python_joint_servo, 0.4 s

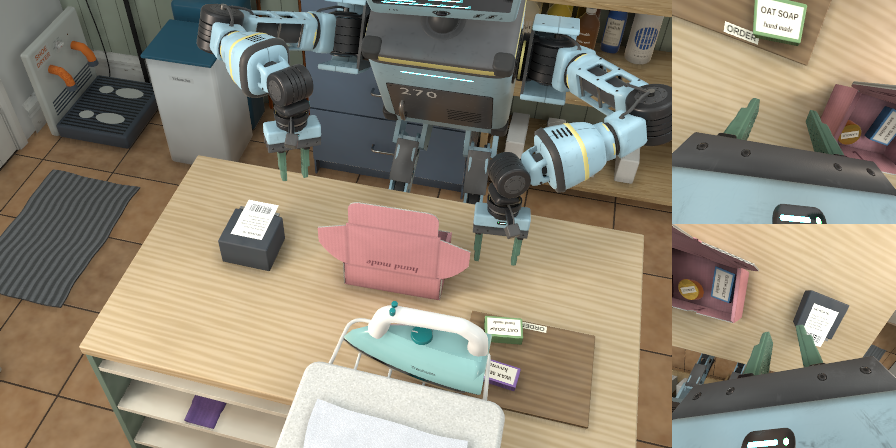R joints 152 46 -103 102 -75 89 -158, 528 -235 253, 14 1 -99, 53 -85 7, 34. L joints 141 42 -113 109 -89 73 -110, 531 207 111, 17 1 -99, 9 -100 0, 66. Torso joints 334. Base. Camera 1638 224 1363, -65 -22 -73, -28 96 -4
right.servo_j([2.652, 0.800, -1.805, 1.784, -1.302, 1.552, -2.750])
right.gripper.move(0.034)
left.servo_j([2.467, 0.739, -1.975, 1.896, -1.550, 1.266, -1.921])
left.gripper.move(0.066)
torso.move(0.334)
base.move(0.000, 0.000, 0.000)

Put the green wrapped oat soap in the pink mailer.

right.servo_j([2.649, 0.801, -1.807, 1.785, -1.304, 1.550, -2.749])
left.servo_j([2.407, 0.701, -1.992, 1.630, -1.598, 1.180, -2.095])
torso.move(0.336)
